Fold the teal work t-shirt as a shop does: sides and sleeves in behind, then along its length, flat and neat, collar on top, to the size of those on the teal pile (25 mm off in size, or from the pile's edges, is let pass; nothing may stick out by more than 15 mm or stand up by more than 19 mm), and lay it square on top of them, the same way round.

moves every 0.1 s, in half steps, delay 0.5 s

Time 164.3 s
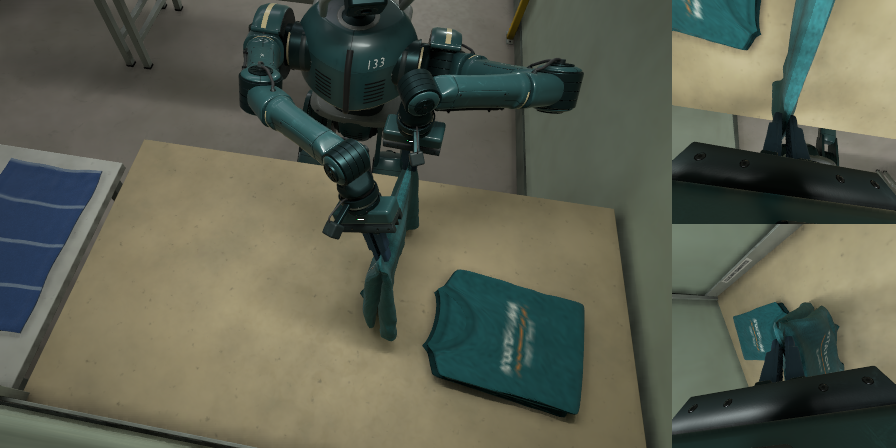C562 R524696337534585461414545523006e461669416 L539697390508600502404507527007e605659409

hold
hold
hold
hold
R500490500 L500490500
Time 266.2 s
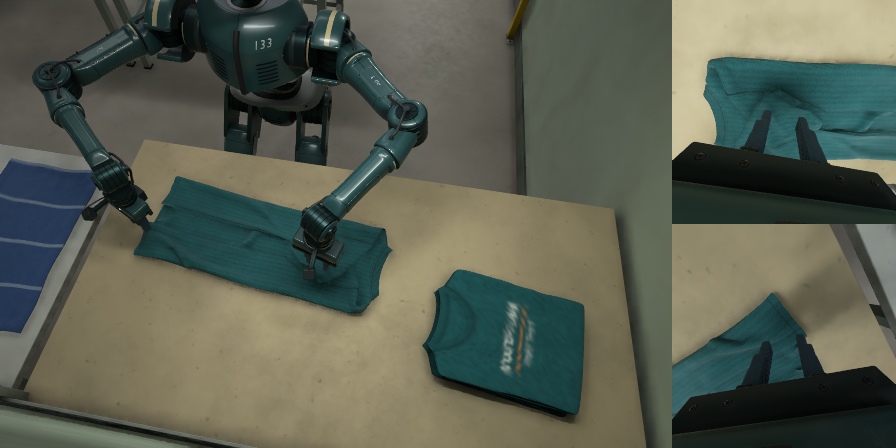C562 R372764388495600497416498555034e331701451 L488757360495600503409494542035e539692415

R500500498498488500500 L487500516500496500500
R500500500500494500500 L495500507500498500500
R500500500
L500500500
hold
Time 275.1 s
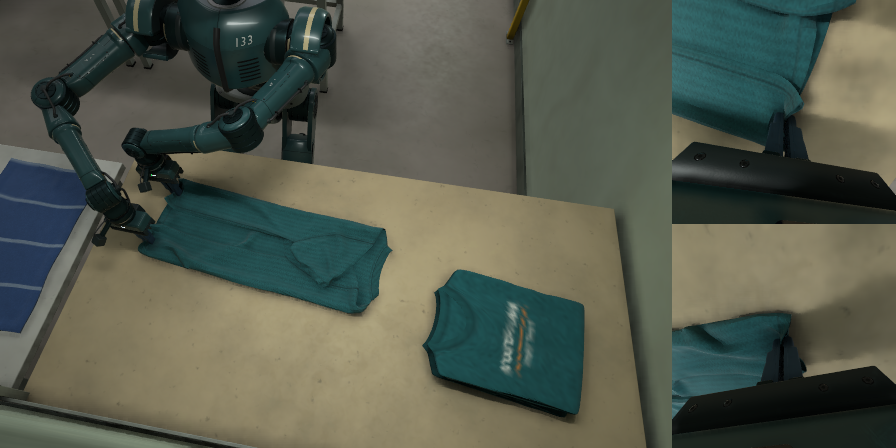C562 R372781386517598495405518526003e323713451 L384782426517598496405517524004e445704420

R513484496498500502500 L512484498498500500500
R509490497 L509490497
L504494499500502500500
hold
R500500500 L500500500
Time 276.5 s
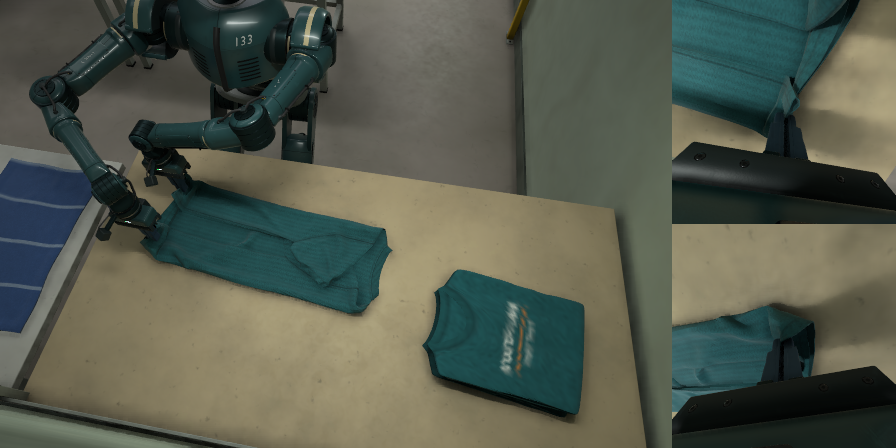C562 R379772384516598492405517526003e326709448 L390773424515599494405516526004e453696415

R477522503502500498500 L485516504
R479520503 L485516504
R483516504502500498500 L485514504
R485514504 L490510502
R490510502 L494508501
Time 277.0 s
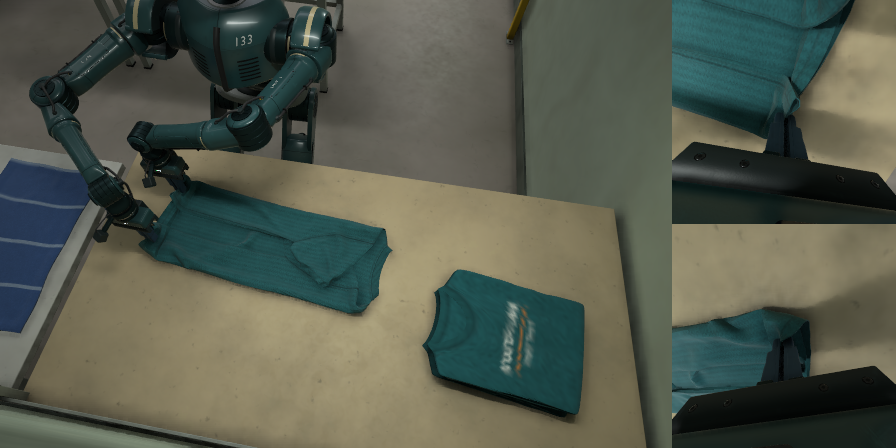C562 R376775384517598493405518526003e324710449 L388776425515599494405516526004e451698416

hold
hold
L500500500
hold
R500500500500498498540
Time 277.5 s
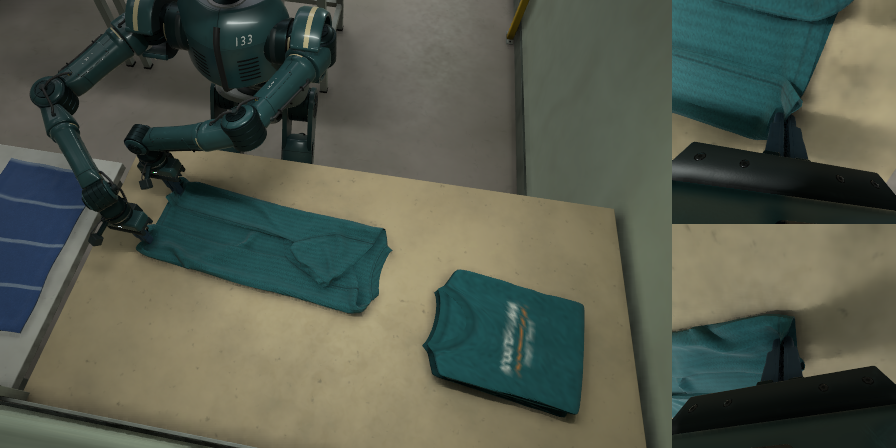C562 R371780385518598495405519526003e323712451 L385779425515599494405516526004e447701418

R498500502500498498540
R495502505500500500538
R495502507
R495502505500500498500
R497502504
hold
R500504500
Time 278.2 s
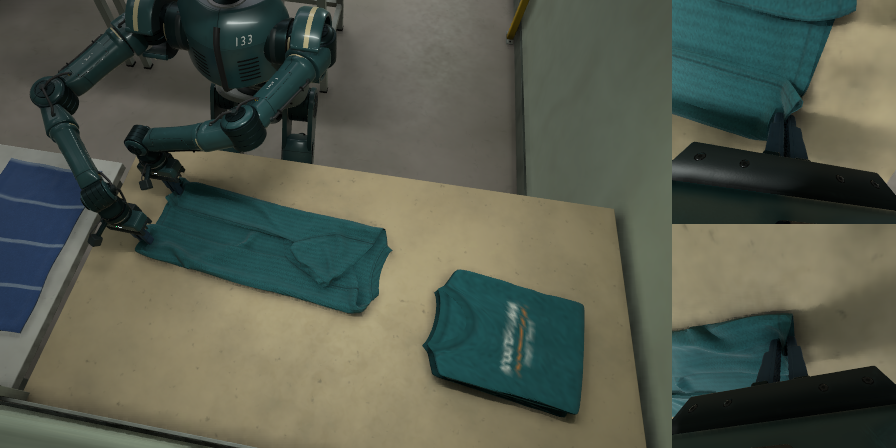C562 R371780385519598495405519526015e322713452 L384779425515599494405516526004e447701418

R500508500
R500510500
R500510500
hold
hold
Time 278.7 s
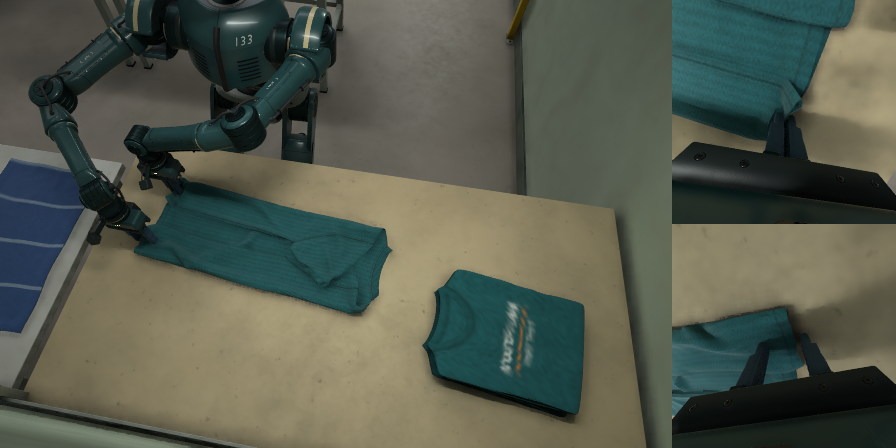C562 R370780386519598495405520526044e321713453 L384779425515599494405516526004e447701418

R500510500502500510500
R500510500505500521500
R498508500504500515500
hold
hold
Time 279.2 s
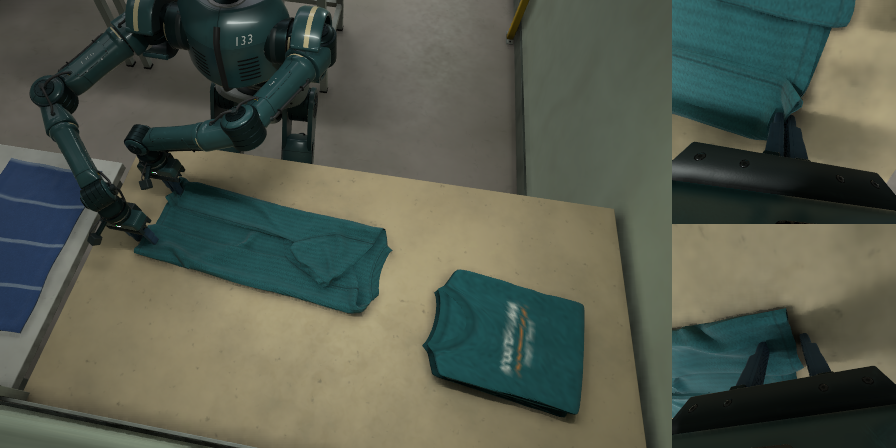C562 R370781386519598495405520526044e321713453 L384779426515599494405516526004e447701418

R502504498500500498483
R506504499501500496500
R510504498499500494500
R509504497499500496493
R506504499500500498490
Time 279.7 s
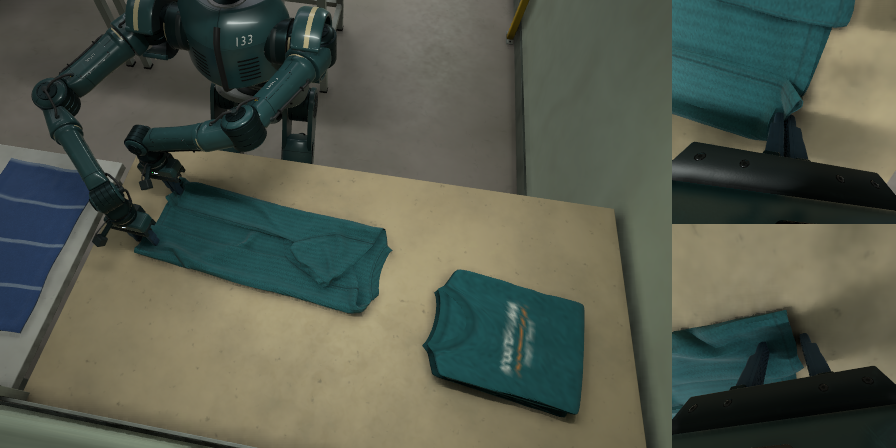C562 R370782386509600497404510526044e324712450 L384779425515599494405516526004e447701418

hold
R500506502500500500509
hold
hold
hold
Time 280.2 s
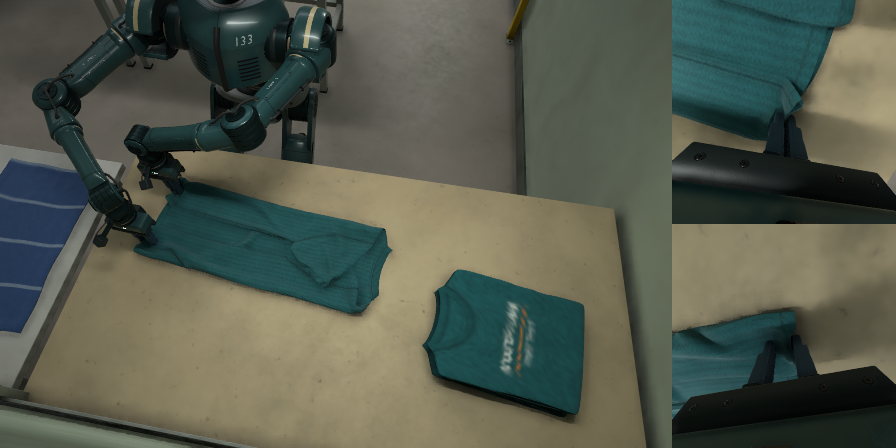C562 R372782386513599496404514526025e324713450 L384779425515599494405516526004e447701418

hold
R504504499500500500490
R509504497500500500490
R512502498500500500490
R510502498502500500492
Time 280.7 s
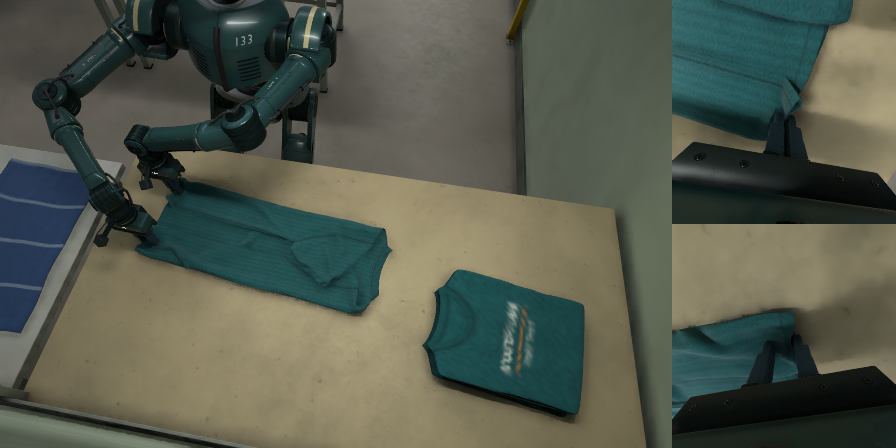C562 R372782386514599496405514526027e324713450 L384779425515599494405516526004e447701418

R506504499502500500494
R502504498
hold
hold
R504500501 L502498498
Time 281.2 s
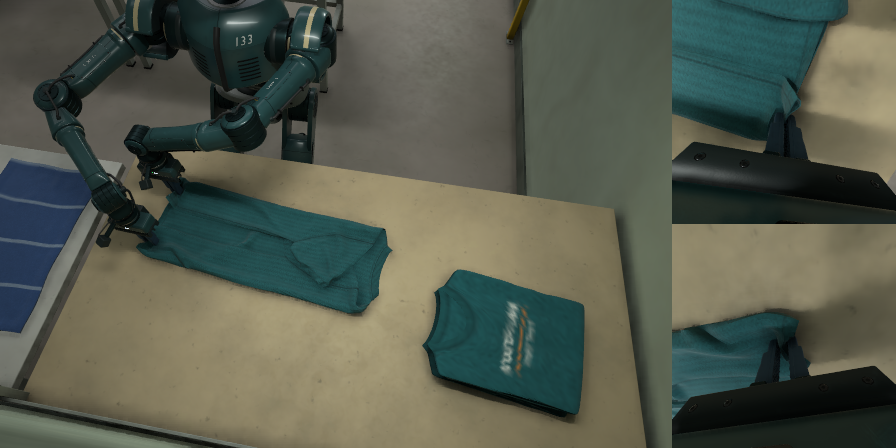C562 R374782385514599496405514526009e325713449 L384779425515599494405516526004e447701418

R508496499498500500500 L506494499
R513488496 L510490498
R515480494496500497500 L513486496
R519476495 L515484496
R519476495496500497500 L517482496
R521476495 L517482496
R517478495498500500500 L515486496
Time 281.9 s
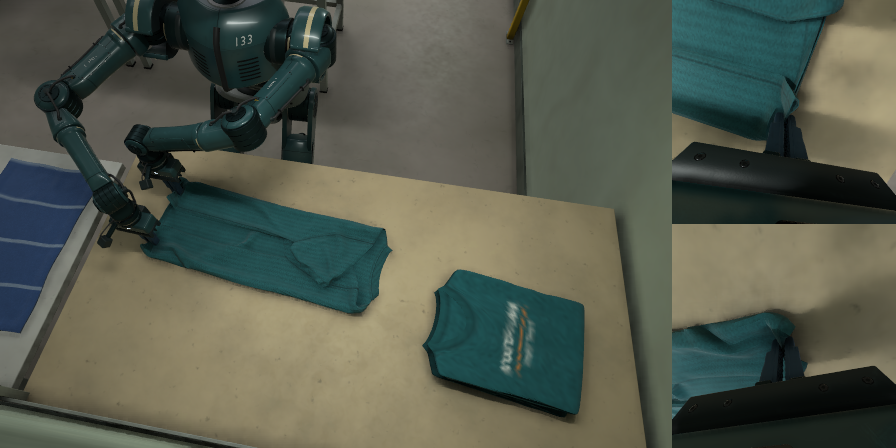C562 R375782385514599496405514526005e326713449 L385779425515599494405516526004e447701418

R513484496498502500500 L512490498
R507490497 L509492497
R504494499 L504496499
hold
hold
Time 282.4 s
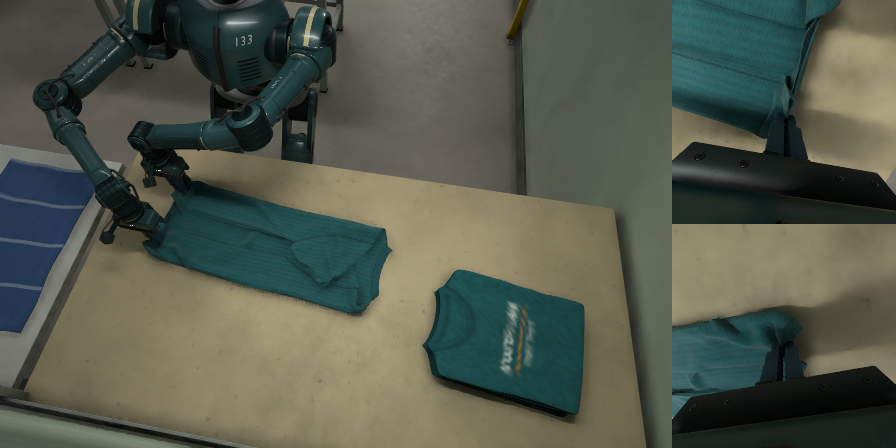C562 R380776384515599493405517526005e327711447 L389774424514599494405515527004e452697416

hold
R506496499 L506494499
R513492496498500500500 L515488496500500502500
R524484491 L526480492499500504500
R530478490498500502500 L534476491499500504500
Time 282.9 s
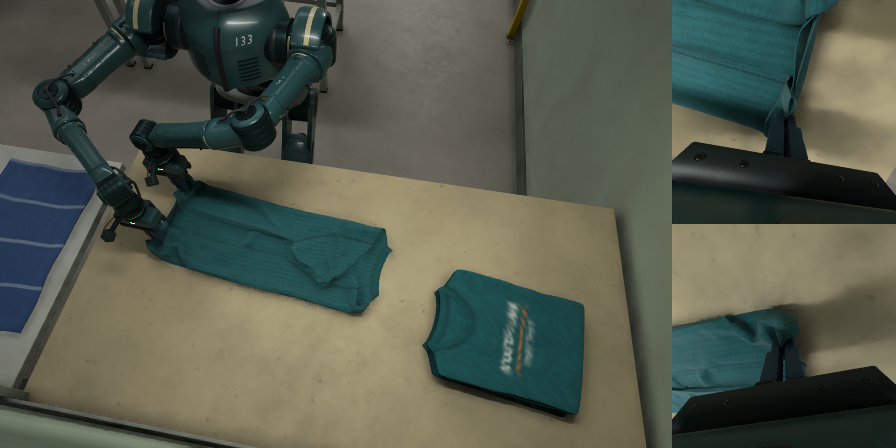C562 R382773383515598492405517526005e327710447 L391773424515599494405516526004e453696415

R536472489497500504500 L540468488499500506500
R540470488495500503500 L546464489499500506500
R543468486495502503500 L548462487499500506500
R543466486 L547464487499500506500
R542464488497500504500 L545462487499500506500
R542466488497500504500e531474482 L546462489499502506500
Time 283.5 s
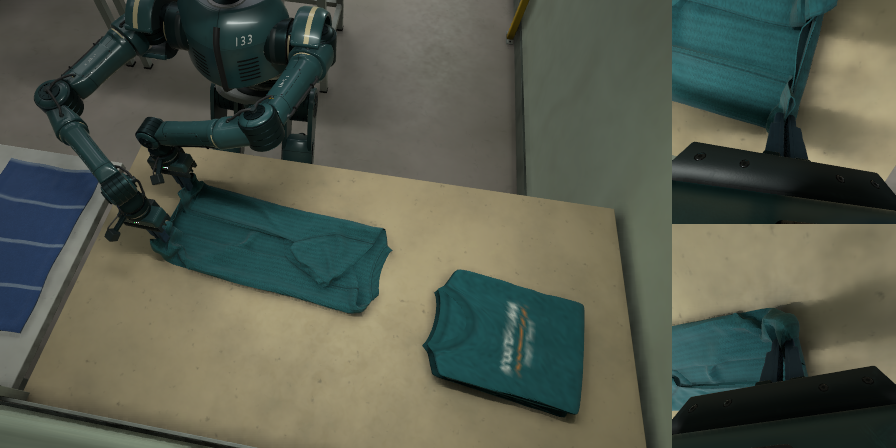C562 R387770382515598491405517526005e330708445 L396769422512599494404513526004e460693412

R543464486495500503500 L546460489499502506500
R542464488495500503500 L544462489499500506500
R542460488495502503500 L543460486501500508500
R543458486 L542460488500500510500
R543458486497500504500 L544458489498500510500
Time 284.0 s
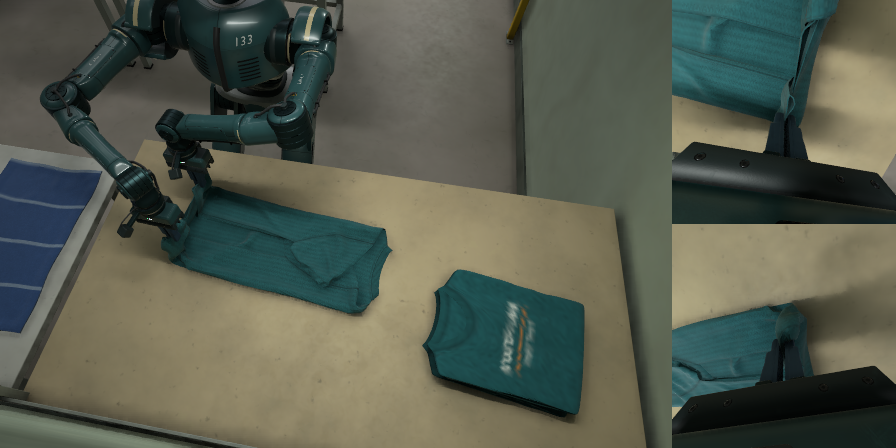C562 R398761378512599488405515526005e338704439 L409759419505600492404507526004e477686408

R542458488495500505500 L544458489498500510500
R542458488 L542458488500500510500
R542458488495500503500 L542458488500500510500
R544458489495500503500 L542458488500500510500
R545456487497500504500 L542460488498498510500
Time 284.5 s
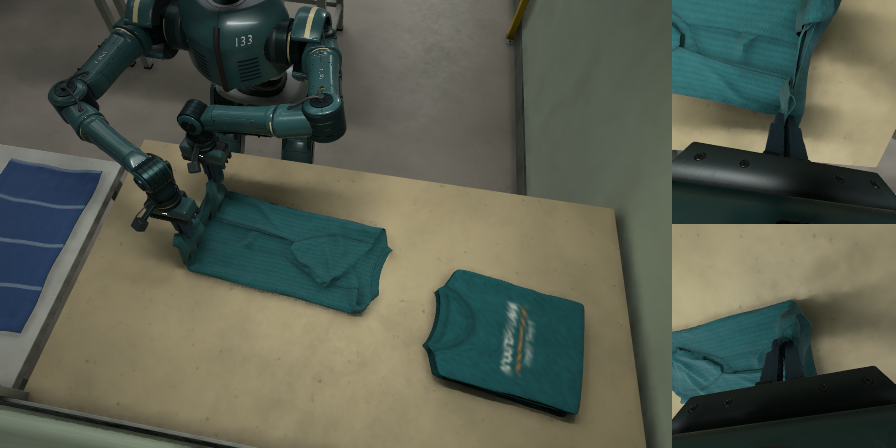C562 R410750375509598484405513527005e348697434 L421748415497600492404500527004e495681409

R545458487497500504500 L544460489498498510500
R545460487495502503500 L544460489500500510500
R544460489495502503500 L545460487500500510500
R544462489 L544462489500500510500
R540466488498500502500 L542466490500500510500e549504536
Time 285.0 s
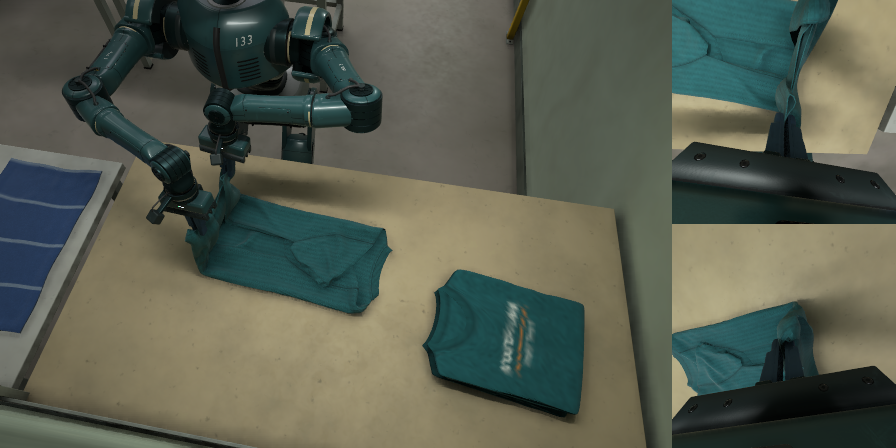C562 R421739372505598481404510526005e361691431 L433736412487599491404490527004e514678414

R536470489496500501500 L536472489499500508500e540500532
R528478492 L526478492499498506500
R517484495498500502500 L517484495
R509494497 L509492497500500502500
R502498498
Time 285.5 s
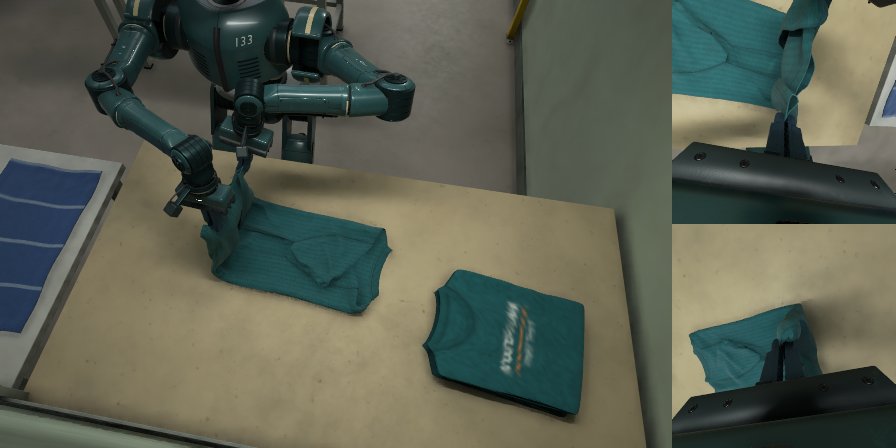C562 R434728369502598478404508527005e377684430 L445725409478597490405481526003e531679423

hold
hold
hold
hold
hold
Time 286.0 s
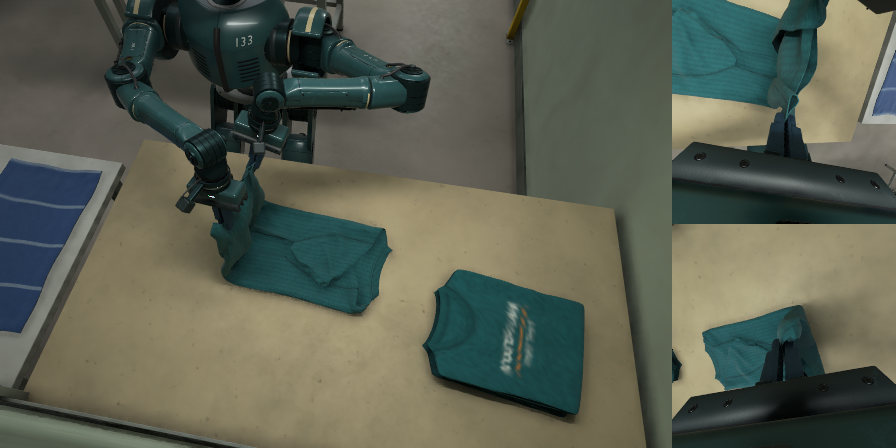C562 R440722367501597476404507527005e387682432 L451720407473596489406476526003e538680428

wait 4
R498500500 L498500500 B500501500
R496500501 L496500499 B500502500
R496500501 L496500501 B500502500
R496500501 L496500501 B500503500
R493500503 L491500503 B500504500
R491500503 L491500503 B501504500
R491500503 L491500503 B501505500
R488500502 L490500502 B500506500
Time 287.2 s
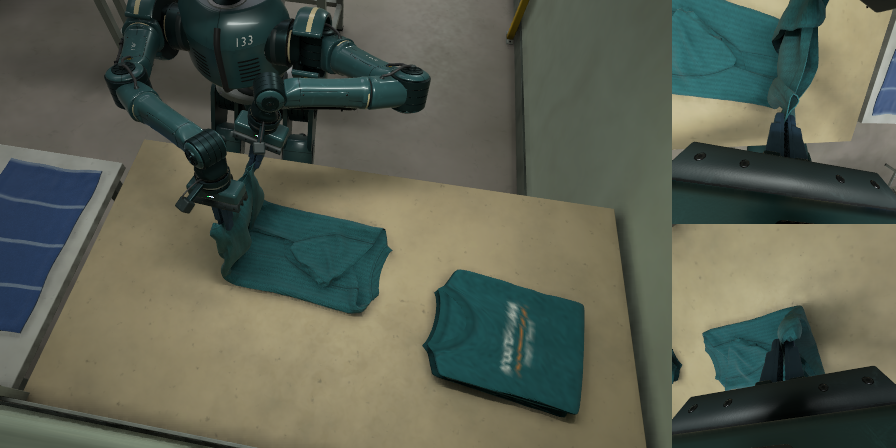C562 R440722367501597476404507527005e386682432 L451720407473596489406476526003e538680428

R489500504 L490500502 B500506500
R487498504 L487500504 B501506500
R485500504 L483500504 B501507500
R485500504 L483500504 B500508500
R485500504 L485498506 B500509500
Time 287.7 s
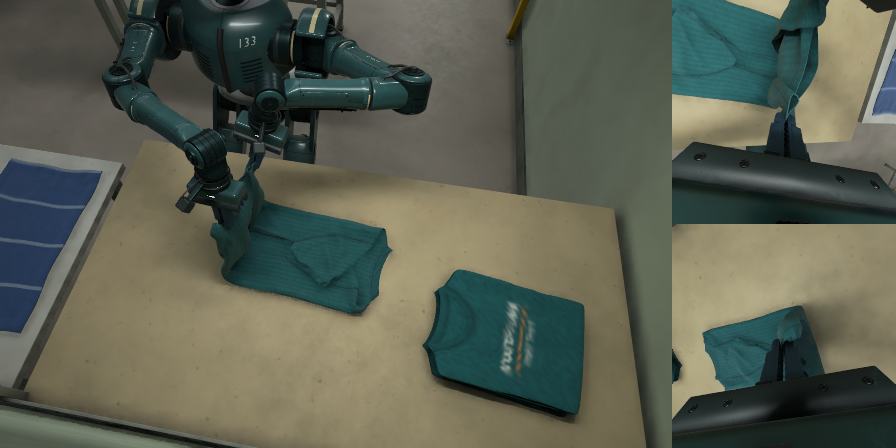C562 R440722366501597476404507527005e385682431 L451720407473596490406476526003e539679426

R483500505 L483498505 B501510500
R479500505 L481500503 B501510500
R479500505 L479502505 B501510500
R479500507 L479500507 B501511500
R479500507 L477498507 B501512500
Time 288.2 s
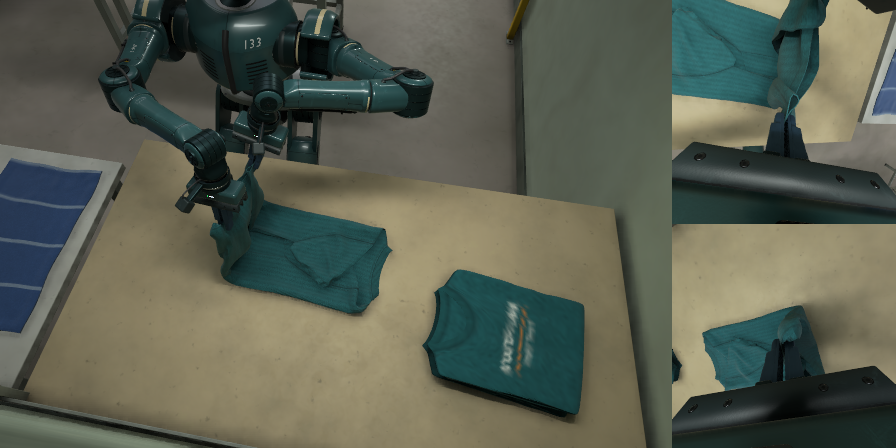C562 R440722367501597476404507527005e384682429 L451720407473596490406476526003e539678423

R477500505 L477500505 B501512500
R477500507 L477500507 B501512500
R474500508 L475500506 B501513500
R474500508 L474500508 B501514500
R475500506 L474500508 B501514500
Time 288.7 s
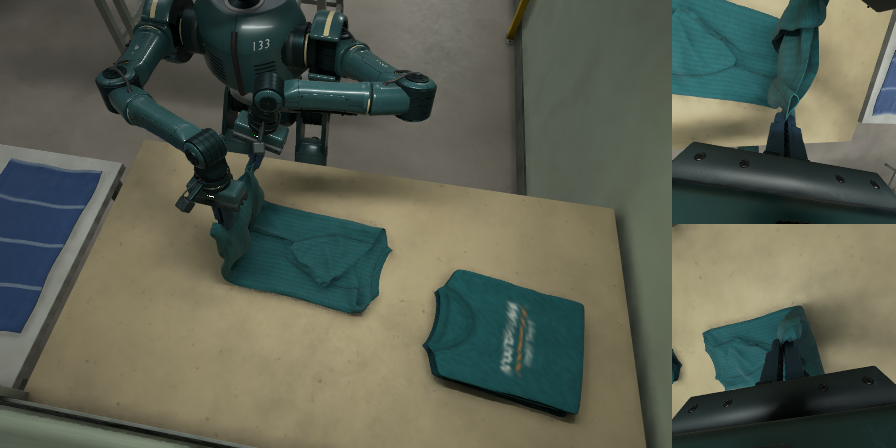C562 R440722367501597476404507527005e383682428 L451720407473596490406476526003e540677419

R473500506 L472500508 B501514500
R472500508 L471500508 B501514500
R472500510 L471498506e475486494 B501515500
R470500510 L472498508 B501515500
R471500508 L472500510 B501516501
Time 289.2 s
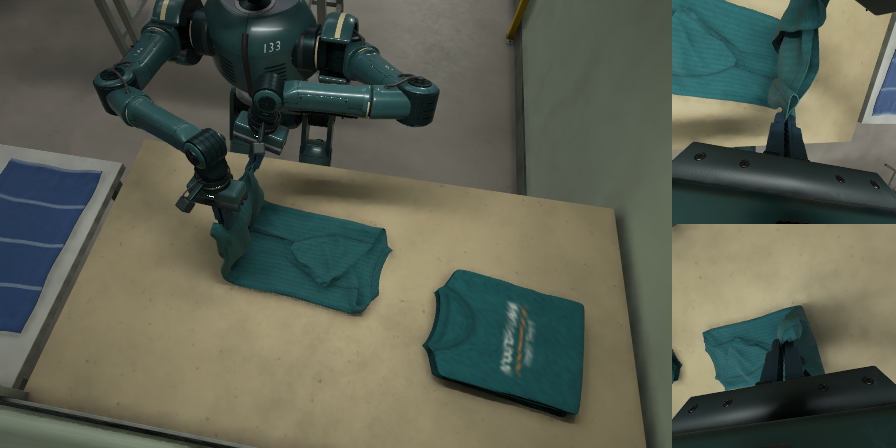C562 R440722367501597476404507527005e382682427 L451720407473596490406476526003e541675414

R471500508 L469500507 B501516501
R471500508 L469500507 B501516500
R468500509 L468500509 B501516500
R466500509 L468500509 B501517500
R468500509 L468500509 B501517500
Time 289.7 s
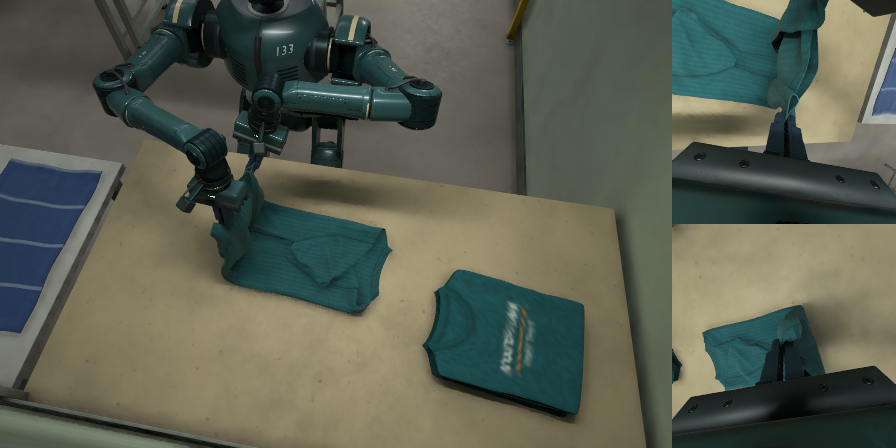C562 R440722367501597476404507527005e382682426 L451720407473596490406476526003e541672410

R468500509 L468500509 B501517500
R466500509 L466500509 B501517500
R466500509 L466500509 B502517500
R468500509 L466500509 B502517500
R466500509 L467500507 B501518500
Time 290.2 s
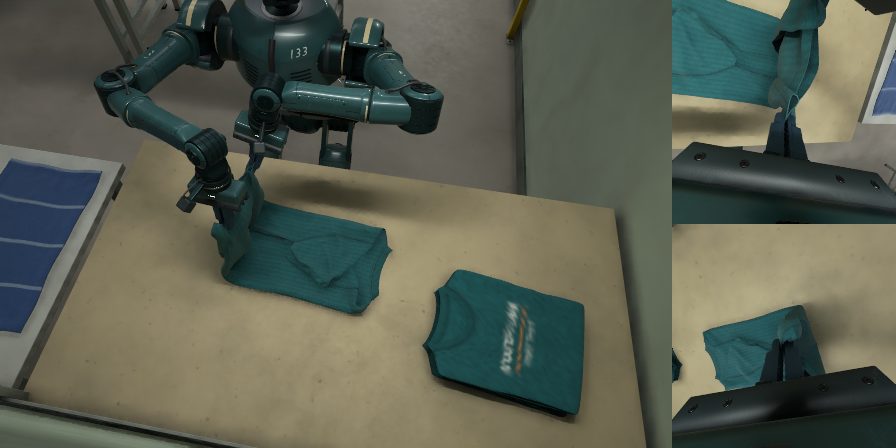C562 R440722367501597476404507527005e382682427 L451720407473596490406476526003e541670405

R466500509 L468500509 B501518500
R468498509 L468500511 B501517500
R468500509 L466500509 B501517500
R464500511 L466500509 B501518500
R466500511 L468498509 B502518500
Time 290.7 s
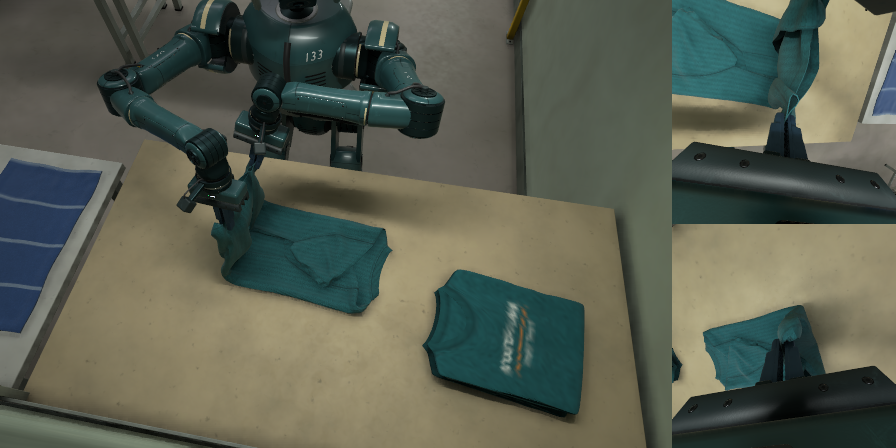C562 R441722366501597476404507527005e383683428 L451720407473596490406476526003e540669401

R468500509 L469498507 B502517500
R469500507 L467500507 B501517500
R468500509 L466500509 B501517500
R468500509 L468500509 B501516500
R469500507 L469500507 B501516500
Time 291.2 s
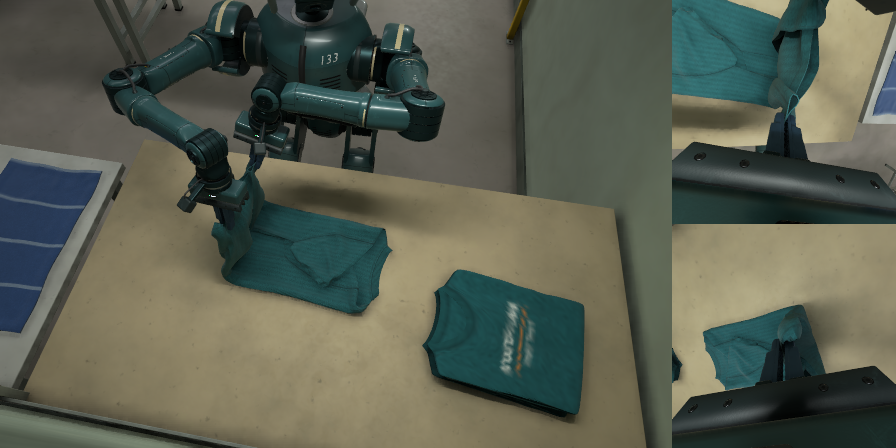C562 R441722367501597476404507527005e385684430 L452720407473596490406476526003e540668399

R469500507 L468500509 B501516500
R470498510 L470500510 B501516500
R470500510 L471500508 B501516500
R471500508 L471500508 B501516500
R471500508 L471500508 B501515500
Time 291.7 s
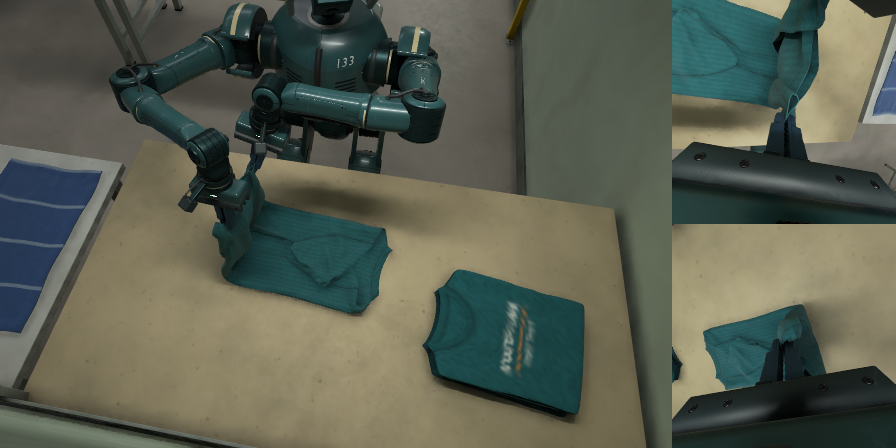C562 R441722366501597476404507527005e388685432 L452720407473596490406476526003e540667397

R472500508 L472500508 B501515500
R472500508e485496518 L472500508 B501514500
R474500508 L474500508e476494511 B501514500
R472500508 L474498508 B501514500
R475500506 L475500506 B501513500
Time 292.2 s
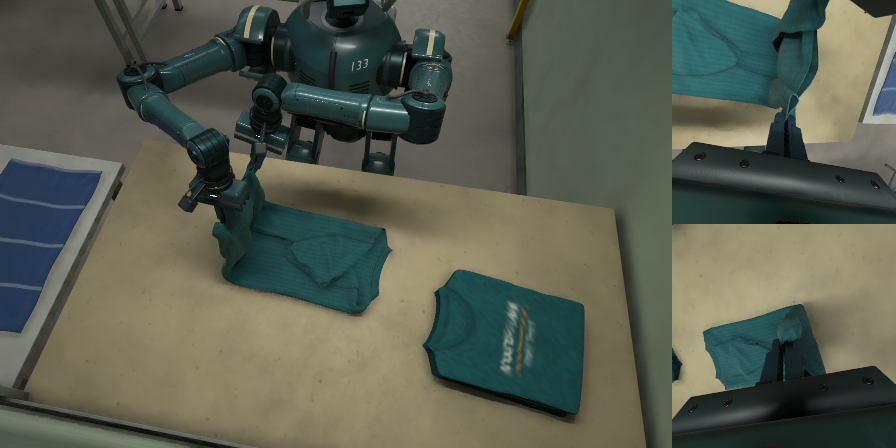C562 R441722366501597476404507527005e391686434 L452720407473596490406476526003e540667397

R477500507 L475500506 B501512500
R477500507 L477500507 B501512501
R477500507 L479500507 B501512500
R481500505 L479500505 B501511500
R481500505 L479500505 B501511500
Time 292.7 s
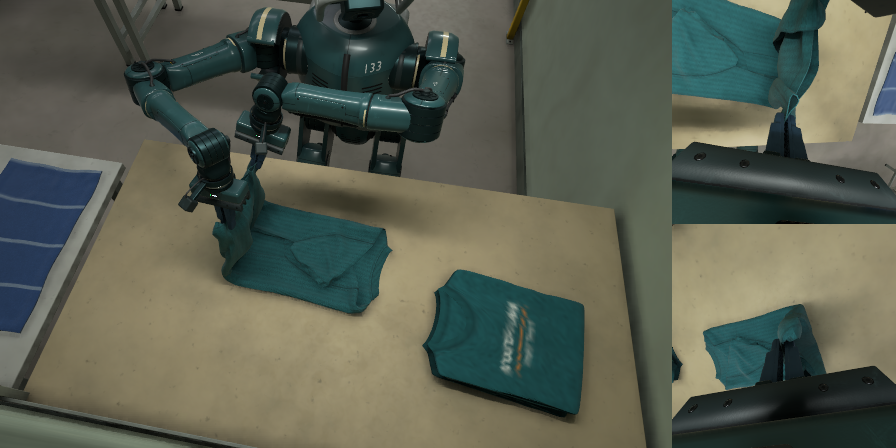C562 R441722367501597476404507527005e394686437 L452720407473596490406476526003e541666397

R481500505 L481500505 B501510500
R483500505 L483500505 B501509500
R483500505 L483500505 B500509500
R483500505 L483500505 B500508500
R485500504 L487500504 B501508500
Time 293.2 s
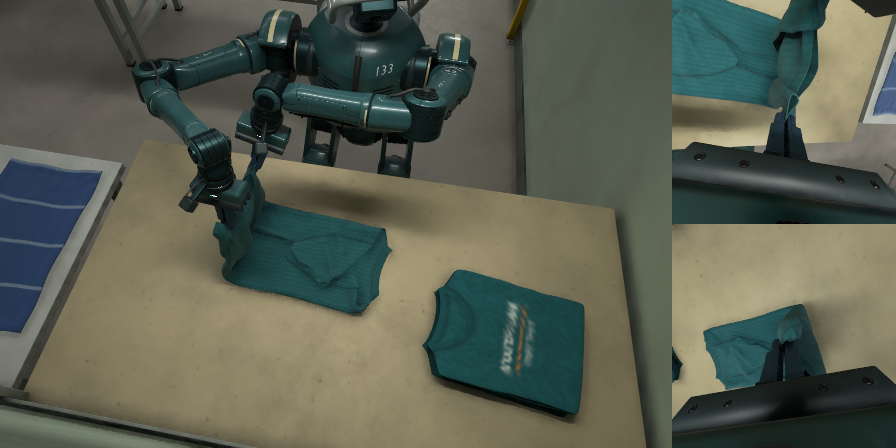C562 R441722366501597476404507527005e398687439 L452720407473596490406476526003e541667398

R487500504 L488500502 B501507500
R488500502 L488500502 B500506500
R489498504 L489500504 B500506500
R490498502 L489500504 B500505500
R492500501 L492500501 B501504500
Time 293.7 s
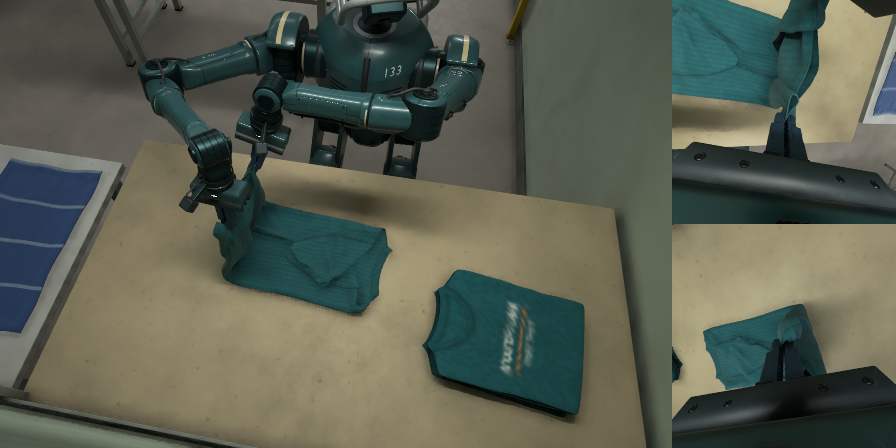C562 R441722366501597476404507527005e400688441 L452720407473596490406476526003e541668399

R492502501 L494500501 B501504500
R493502503 L494500501 B500503500
R498500502 L496498501 B500502500
R498498502 B500502500
L498500502
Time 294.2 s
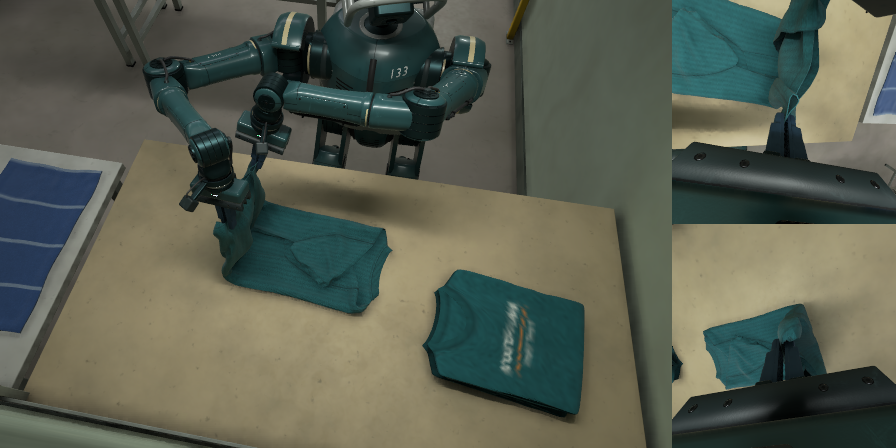C562 R442722366501597476404507527005e402688442 L453720407473596490406476526003e541668400

L498500500
hold
R498500500
hold
hold
